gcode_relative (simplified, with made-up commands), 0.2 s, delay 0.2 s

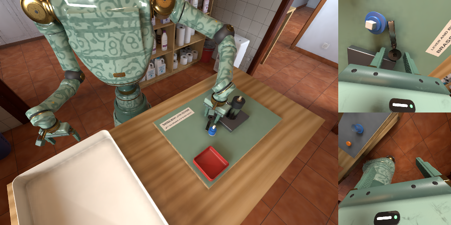R 362 -306 787, 0 0 -100, 0 -100 0, 110. L 395 440 878, -2 0 -100, -81 -59 1, 50. Base. Camera 828 131 1505, -62 12 -78, 17 99 3

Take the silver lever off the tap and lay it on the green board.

T2 G91 G1 X-0.3 Y-0.1 Z0.1
